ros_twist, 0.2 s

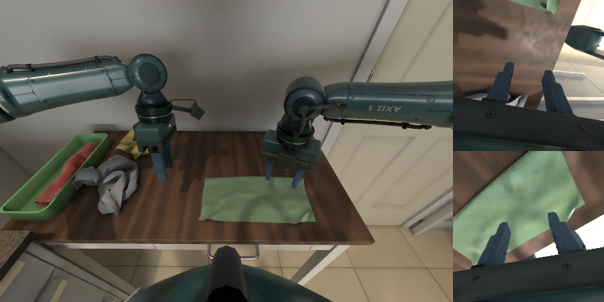R 397 -136 936, -3 -2 -100, -41 -91 3, 53. L 398 144 970, -25 0 -97, -97 -1 25, 40. Base. Head 0 42. Camera 113 0 1284, 74 0 -67, 0 -100 0

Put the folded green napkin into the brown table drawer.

right_twist: {linear: {x: 0.003, y: 0.073, z: -0.030}, angular: {x: 0.07, y: -0.06, z: 0.58}}
right_gripper: {position: 0.053}
left_twist: {linear: {x: 0.000, y: 0.000, z: 0.000}, angular: {x: 0.00, y: 0.00, z: 0.00}}
left_gripper: {position: 0.040}
cmd_vel: {linear: {x: 0.000, y: 0.000}, angular: {z: 0.00}}
head: {pan: 0.00, tilt: 0.00}
